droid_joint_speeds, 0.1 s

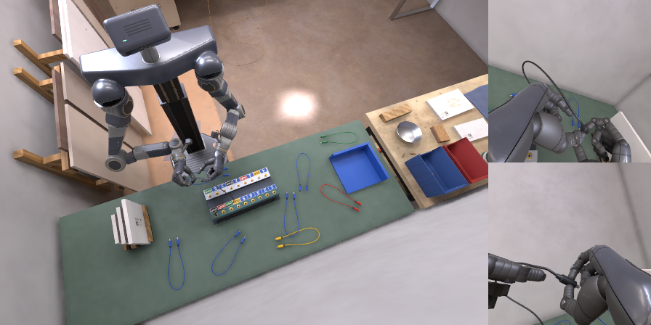R joints 40 38 -115 108 -68 -83 136, 507 -12 1131, 88 39 -26, 46 -57 68, 1, tips 17 35 106, 19 56 106, 6 45 63, -10 43 56, -22 42 51. L joints 59 24 -69 122 47 -56 59, 489 42 1163, 14 -92 -37, -99 -14 -1, 15, tips 15 -26 125, 15 -68 125, 7 -44 74, -10 -41 66, -21 -39 60. Torso joints 693. Base. Camera 826 109 2131, -32 13 -94, 35 94 1

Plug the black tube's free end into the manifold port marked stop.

[0.00, 0.00, 0.00, 0.00, 0.00, -0.01, 0.00, 1.00, 0.000, 0.000, 0.000, 0.000, 0.000, 0.000, 0.000, 0.000, 0.000, 0.000, 0.000, 0.000, 0.000, 0.000, 0.000, 0.03, -0.03, -0.01, 0.03, -0.01, -0.02, -0.01, 0.84, 0.000, 0.000, 0.000, 0.000, 0.000, 0.000, 0.000, 0.000, 0.000, 0.000, 0.000, 0.000, 0.000, 0.000, 0.000, 0.000, 0.000, 0.000, 0.00]
